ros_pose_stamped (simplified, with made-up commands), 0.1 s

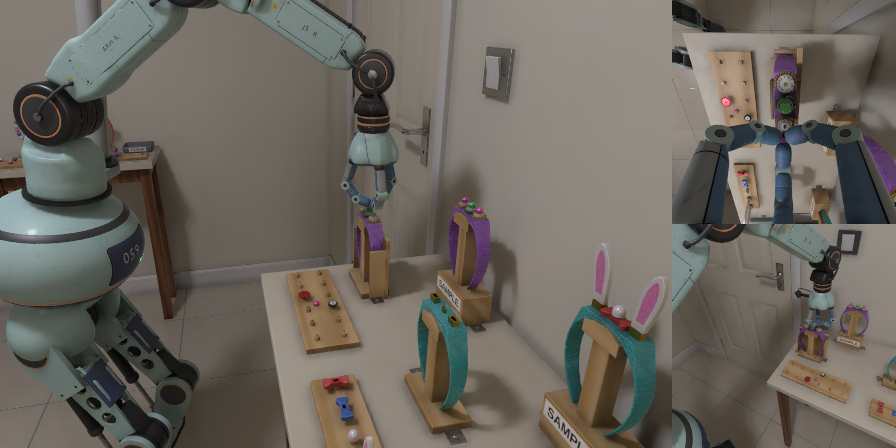R 586 -22 189, 1 0 -100, 98 -20 1, 6, tips 0 -11 133, 10 5 133, -10 5 132. Base. Camera 596 -917 526, -8 92 -39, 100 9 -1
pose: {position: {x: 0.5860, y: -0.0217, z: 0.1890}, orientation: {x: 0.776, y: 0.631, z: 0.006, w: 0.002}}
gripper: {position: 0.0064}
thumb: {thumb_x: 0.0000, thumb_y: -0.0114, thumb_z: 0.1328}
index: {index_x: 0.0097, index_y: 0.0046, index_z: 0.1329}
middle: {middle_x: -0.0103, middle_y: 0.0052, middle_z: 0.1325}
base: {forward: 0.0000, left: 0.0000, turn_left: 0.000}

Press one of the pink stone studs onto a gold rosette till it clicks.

pose: {position: {x: 0.5864, y: -0.0219, z: 0.1885}, orientation: {x: 0.776, y: 0.631, z: 0.006, w: 0.002}}
gripper: {position: 0.0000}
thumb: {thumb_x: 0.0000, thumb_y: -0.0053, thumb_z: 0.1284}
index: {index_x: 0.0005, index_y: -0.0008, index_z: 0.1260}
middle: {middle_x: -0.0017, middle_y: 0.0016, middle_z: 0.1265}
